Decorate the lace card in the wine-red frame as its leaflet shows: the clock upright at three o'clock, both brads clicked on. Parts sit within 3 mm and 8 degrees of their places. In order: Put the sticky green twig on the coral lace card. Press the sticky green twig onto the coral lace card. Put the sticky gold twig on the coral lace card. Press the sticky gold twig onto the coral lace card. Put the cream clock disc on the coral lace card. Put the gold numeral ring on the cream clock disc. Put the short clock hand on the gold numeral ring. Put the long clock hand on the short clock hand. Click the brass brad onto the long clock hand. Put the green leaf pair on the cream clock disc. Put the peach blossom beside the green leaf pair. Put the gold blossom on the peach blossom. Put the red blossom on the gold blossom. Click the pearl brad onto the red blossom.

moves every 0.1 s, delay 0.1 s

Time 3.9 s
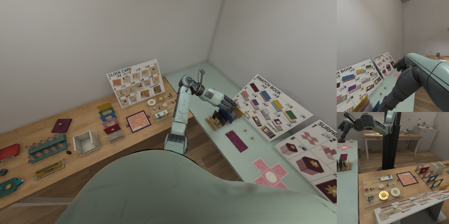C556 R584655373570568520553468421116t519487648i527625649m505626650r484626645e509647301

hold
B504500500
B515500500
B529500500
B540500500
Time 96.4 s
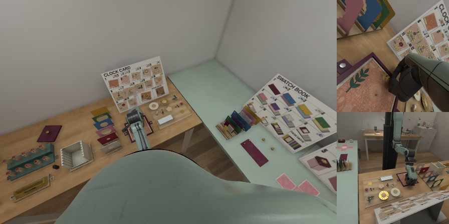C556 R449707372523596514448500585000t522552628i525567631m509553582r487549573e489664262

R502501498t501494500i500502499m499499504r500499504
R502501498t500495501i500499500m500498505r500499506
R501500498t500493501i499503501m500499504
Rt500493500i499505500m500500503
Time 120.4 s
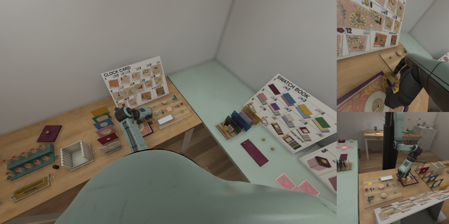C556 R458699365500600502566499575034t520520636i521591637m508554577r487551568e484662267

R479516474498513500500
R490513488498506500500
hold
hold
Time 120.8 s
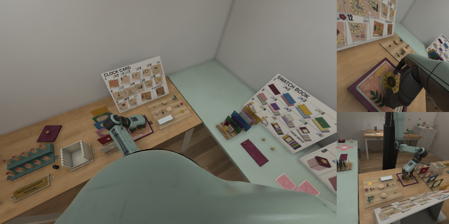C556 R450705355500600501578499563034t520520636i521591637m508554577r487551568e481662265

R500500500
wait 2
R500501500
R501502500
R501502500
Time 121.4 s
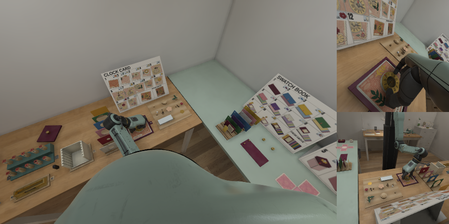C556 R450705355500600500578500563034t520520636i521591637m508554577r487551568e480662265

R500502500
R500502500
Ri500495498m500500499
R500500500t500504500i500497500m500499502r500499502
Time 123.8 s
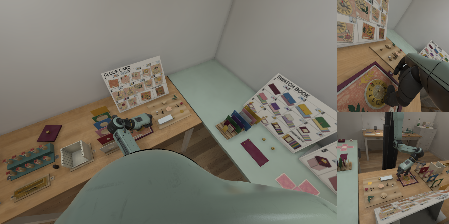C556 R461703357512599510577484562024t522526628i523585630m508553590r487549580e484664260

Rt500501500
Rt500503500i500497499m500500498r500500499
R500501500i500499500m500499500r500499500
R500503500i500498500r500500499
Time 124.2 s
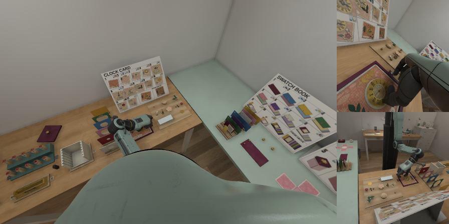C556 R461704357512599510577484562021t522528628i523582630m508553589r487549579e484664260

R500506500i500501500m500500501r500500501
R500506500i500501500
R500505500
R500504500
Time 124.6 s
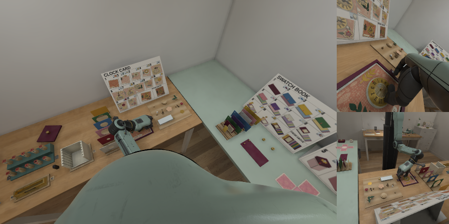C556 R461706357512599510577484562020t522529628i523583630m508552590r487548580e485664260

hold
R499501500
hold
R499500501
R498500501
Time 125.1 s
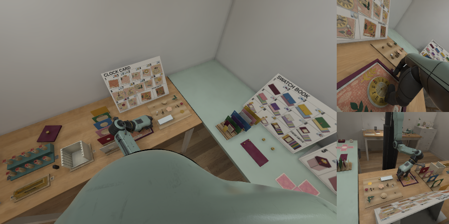C556 R461707357512599510577484562019t522530628i523583630m508552590r487548580e485664260

hold
hold
hold
R500498500
R500495500
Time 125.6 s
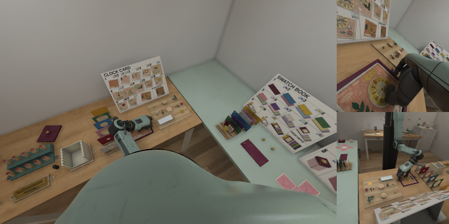C556 R461707357512599510577484562020t522529628i523583630m508552590r487548580e484664260

R499491498
R497489494
R494489489
R492489487
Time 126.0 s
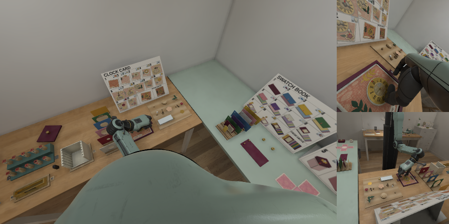C556 R460703355512599510577484562020t522529628i523583630m508552590r487548580e484664260

R494494491
hold
hold
hold
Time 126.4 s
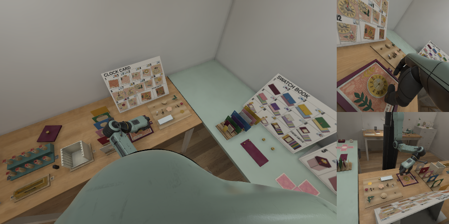C556 R458701352512599510577484562020t522529628i523583630m508552590r487548580e484664259

R503493502502498501500
R507487504505495501500
R515487509509491502500
R521489513513487504500
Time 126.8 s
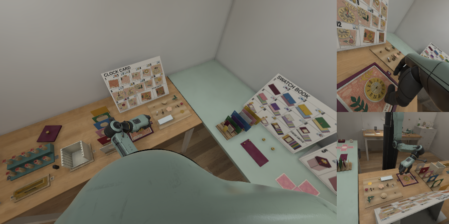C556 R460697354510598516573482565020t522529628i523583630m508552590r487548580e486665257

R523491514515484503500
R523493515515484500500
R523495515514484499500
R523497516513484497500
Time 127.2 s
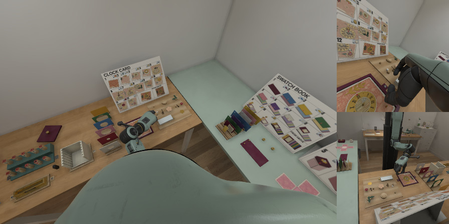C556 R469693362501593537557469576020t522529628i523583630m508552590r487548580e497666244

R523498516513484496500
R523499517511484494500
R523500517509484493500
R522500517507486492500
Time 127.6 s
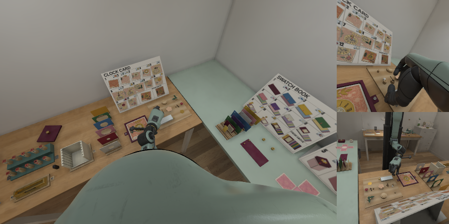C556 R479692370497586550534453582020t522529628i523583630m508552590r487548580e500665234

R520500515504488493500
R517500513502490494500
R516500512501491494500
R515500512500491494500
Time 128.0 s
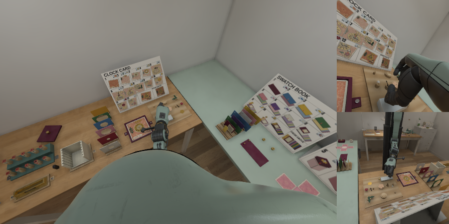C556 R488692376496584554514447584020t522529628i523583630m508552590r487548580e498666234

R515500513499491494500
R515501513498491493500
R517501514496490493500
R519501516494488493500
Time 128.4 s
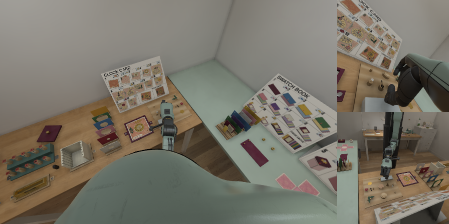C556 R495693382497586551496449586020t522529628i523583630m508552590r487548580e497666240

R520502518492487492500
R523504521489485492500
R525505523487483492500
R525505523485483494500
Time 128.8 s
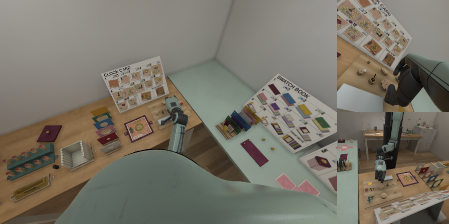C556 R504695390498592538472463588020t522529628i523583630m508552590r487548580e500665257

R523506521484484496500
R520508519485486497500
R517510516487488498500
R515511514488490499500
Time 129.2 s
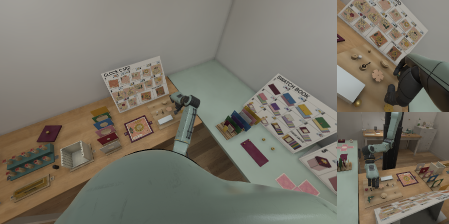C556 R514699398497599516449485585020t522529628i523583630m508552590r487548580e509658282

R513512513488491499500
R510512509492493500500
R505512505496496500500
R502508501
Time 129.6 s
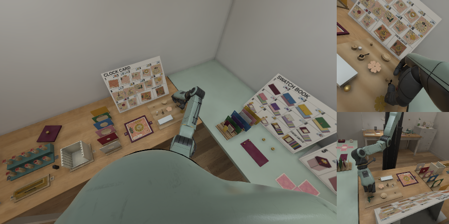C556 R519704402496600500438497579020t522529628i523583630m508552590r487548580e516647299

hold
hold
hold
R501502501
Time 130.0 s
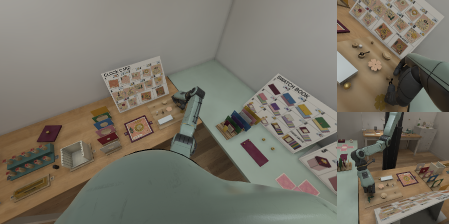C556 R519705402496600500438498578020t522529628i523583630m508552590r487548580e517646301

R501504500
R501505500
R500505500500499500500
R500504500
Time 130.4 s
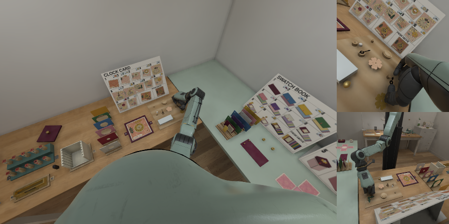C556 R520707403496600500438498578020t522529628i523583630m508552590r487548580e517646301

R500502500500500500500
hold
Rt500503500i500497500
Rt500505500i500496500
Ri500496500
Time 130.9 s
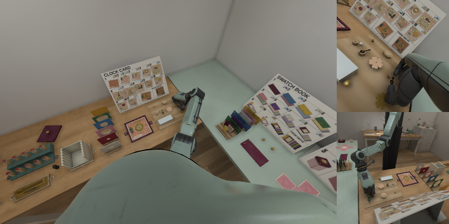C556 R520708403496600500437498578018t522530628i523581630m508552590r487548580e517646301

Ri500496501
Ri500496501
Rt500502500
Rt500499500i500499500
Rt500501499i500498499m500500497r500500497
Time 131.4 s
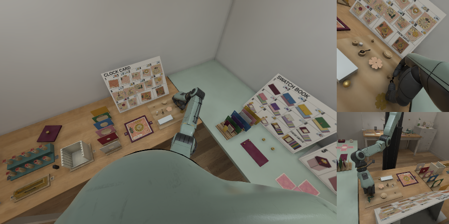C556 R519708403496600500438498578012t522534629i523577631m508552590r487548580e517646301

Ri501497498m500499496r500500496
Rt501504499i501496499m500500496
R500500500m500500496r500500496
R500498500t500503499m500500496
R500496500m500500496r500500497
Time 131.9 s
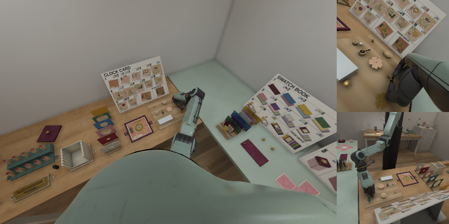C556 R519708403496600500438498578012t522534629i524577631m508552585r487548576e517646301

R500493500m500500496r500501497
R500491500t500502499i500497499m500501497
R500490500t500501499m500501499r500501499
R500492500m500500501
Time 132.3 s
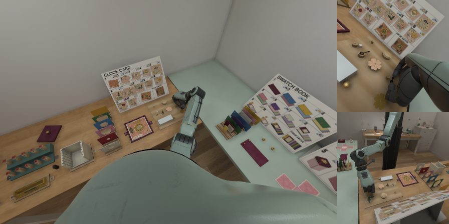C556 R520705402496600500437498578012t522534629i524577631m508553580r487549572e517646301

Rm500500502r500500501
R500499500m500500502
hold
hold
R498493498502501500500
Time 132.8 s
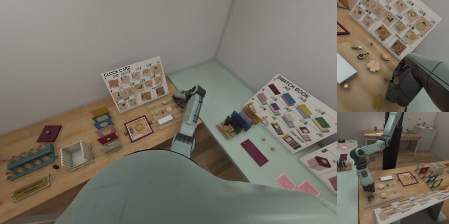C556 R520703403496600500438498578012t522534629i523577631m508553581r487549572e517646301

R495487496504503499500
R490486492508507499500
R487487489513510500500
R484489486515511501500
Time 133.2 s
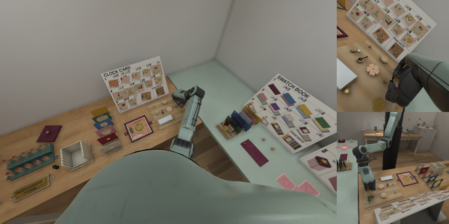C556 R517698401498600507442493581012t522534629i523577631m508553582r487549572e514651294

R482491485516512502500t500502499i501496498
R481493484517513503500t500503499i501495498m500500499r500501499
R479494482518514505500m500500498r500501498
R476495480518516507500m500500497
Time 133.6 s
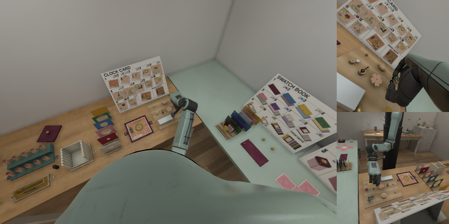C556 R510694396499595531458471586012t522534629i523577631m508553581r487550572e505661272

R475497480517516509500r500500498
R476498481516515511500
R478499482513514512500
R481499485509512510500
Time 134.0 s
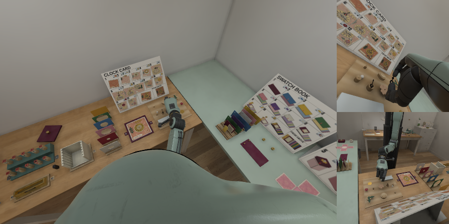C556 R500691388497584554484446583012t522534629i523577631m508553579r487550570e498666248

R484500488506509508500
R486500490505507508500
R488501492503505507500
R489500493502505506500
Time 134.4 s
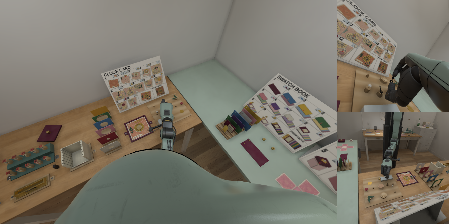C556 R492690383495577563505437577012t522534629i523577631m508553579r487550569e497666237

R490500493501505506500
R490500493501505507500
R489501492500506507500
R488501492499506507500
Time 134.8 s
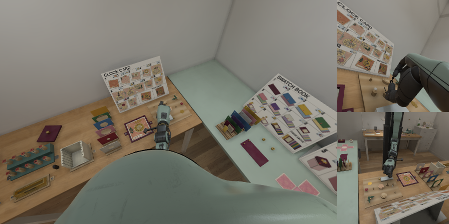C556 R487690380492575566517436575012t522534629i523577631m508553579r487550569e498666233

R486500491498507509500r500501500
R481501488496510511500
R477501485494512513500
R477501485491513513500
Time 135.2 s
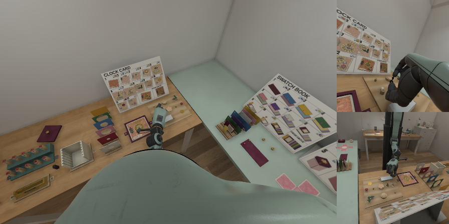C556 R480691375490576564534442574012t522534629i523577631m508553579r487551569e500665231

R477502486488513511500
R477503487486513510500
R477505488485513508500
R477505488483513506500
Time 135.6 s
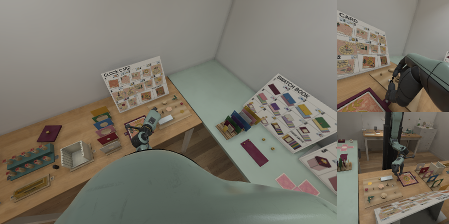C556 R470692368488583554558462572012t522534629i523577631m508553579r487551569e500666236

R478506488481513505500
R477508489480514503500
R477510489479514500500
R475516489477515498500
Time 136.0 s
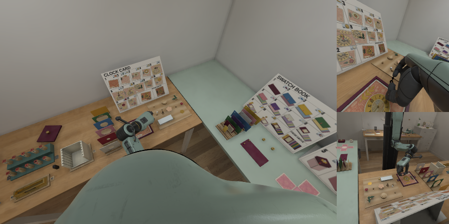C556 R461695362491594534576484564012t522534629i523577631m508553579r487551569e492666250

R475521489477515496500
R483519493484510497500
R492515497491505498500
R498509498
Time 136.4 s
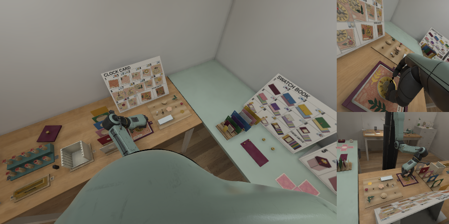C556 R452703356500600508587496549012t522534629i523577631m508553579r487551569e480662265

hold
hold
Rt500502499i501496498m500500501r500499502
Rm500500502
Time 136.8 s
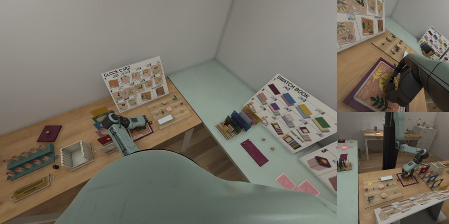C556 R451705355501600504588497548012t522534629i523577631m508553579r487551569e478661267

R500501500m500500503r500499503
R500502500
R500502500
R500502500
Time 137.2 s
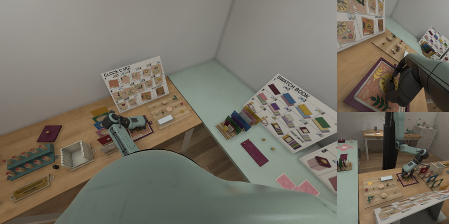C556 R451706355501600504588498548012t522534629i524577631m508553581r487550572e478661267

R500503500
R500503500
R500502500
R500502500
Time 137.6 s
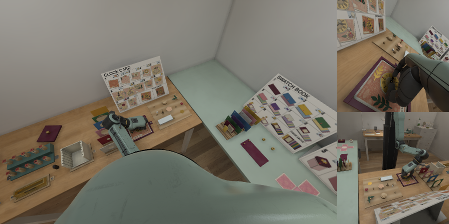C556 R451707355501600504588498548012t522534629i524577631m508553582r487550573e478661267

hold
hold
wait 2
R500501500i500497499
Rt500501500i500499500
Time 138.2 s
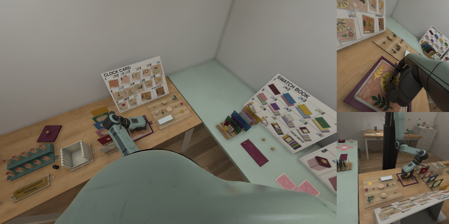C556 R451708355501600504588498548012t522534629i524577631m508553582r487550573e478661267

Rt500499500i500501500
hold
Rt500498500i500502500
Rt500496500i499505500m500500503r500499503
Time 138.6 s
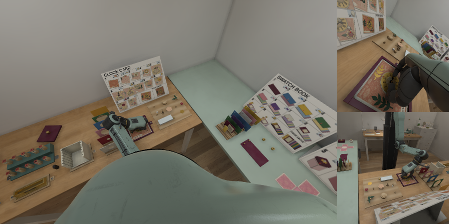C556 R451708355501600504588498548014t522533629i524578631m508553582r487550573e479661267

Rt500497500m500499505r500499505
Rm500500506r500499505
Rr500499504
R500498500m500500503
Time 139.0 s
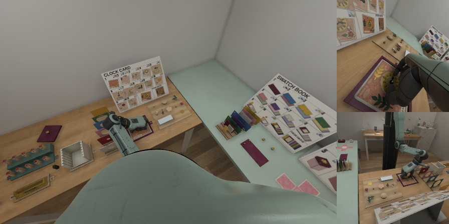C556 R451708355501600504588498548019t522530629i523582631m508552587r487549578e479661267

R500495500r500500501
R500491500
R500489500
R499488496
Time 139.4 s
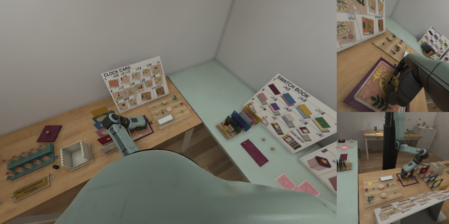C556 R451705355500600504588498548019t522530629i523582631m508552589r487548579e478661267

R498489493
R499494495
hold
R500500500
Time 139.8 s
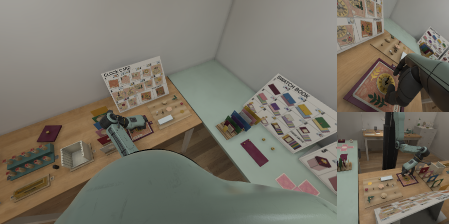C556 R451701354501600504588498548019t522530629i523583631m508552589r487548579e478662267

hold
R500499500t500502500i500498500
R502493501502500501500t500506500i501494500
R504486502506500503500t500509500i501491500
